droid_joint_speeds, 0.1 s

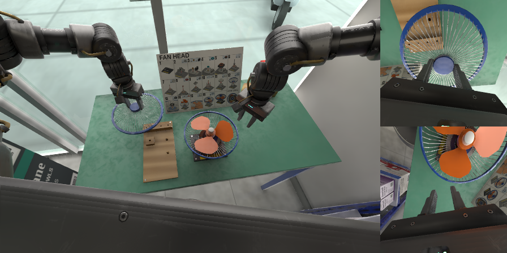R joints 104 22 -114 113 -68 5 38, 473 -163 206, 0 0 -100, 64 77 0, 34. L joints 97 37 -113 97 -70 2 -36, 534 300 160, 1 0 -100, 9 100 0, 49. Torso joints 814. Camera 119 8 696, 53 6 -85, 11 -99 0

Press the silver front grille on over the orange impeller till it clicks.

[0.12, 0.51, -0.14, -0.03, -0.02, 0.06, -0.56, 0.69, 0.30, -0.33, -0.13, 0.56, 0.08, 0.07, 0.80, 0.65, 0.003]
